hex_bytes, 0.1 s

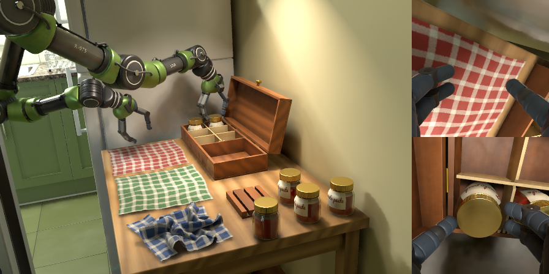R 3 430 1499, 0 100 0, -88 0 -48, 54, tips 0 -36 145, 12 35 146, -12 35 147. L -271 456 1415, 34 91 23, 75 -41 52, 59, tips 0 39 145, 12 -37 147, -12 -37 147. Base. Camera 522, -2 33 94, 100 7 0

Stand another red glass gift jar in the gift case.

8037FA7BE80080080095080080080080080080080080080080080080080080080087A800800800800800800800800800800800800
